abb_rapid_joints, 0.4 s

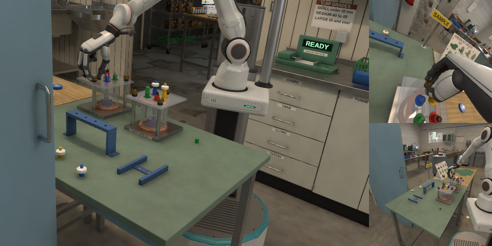R joints 73 19 109 36 27 -68, 314 -561 168, 0 -1 -100, 68 -73 1, 16, tips 16 47 176, 34 84 177, 10 85 178, -14 61 80, -31 59 72. Torso joints 540. Base. Camera 1745 92 611, -92 -16 -37, -21 97 11
MoveAbsJ [72.8,18.8,109.4,35.8,26.5,-68.2], vmax, fine, tool0;
g_MoveTo 16.1;
Set_thumb [16.2,47.3,175.5];
Set_index [34.2,84.5,177.4];
Set_middle [9.7,85.0,177.6];
Set_ring [-14.3,61.2,79.6];
Set_little [-31.0,59.1,72.4];
Set_torso [539.6];
Set_base [0.0,0.0,0.0];

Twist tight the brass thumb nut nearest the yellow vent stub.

MoveAbsJ [71.6,18.2,110.0,31.0,23.5,-58.4], vmax, fine, tool0;
g_MoveTo 0.8;
Set_thumb [31.8,86.3,159.6];
Set_index [30.7,67.1,170.8];
Set_middle [8.1,66.5,168.5];
Set_ring [-14.5,61.7,79.2];
Set_little [-30.4,58.9,72.9];
Set_base [-0.2,0.0,0.0];
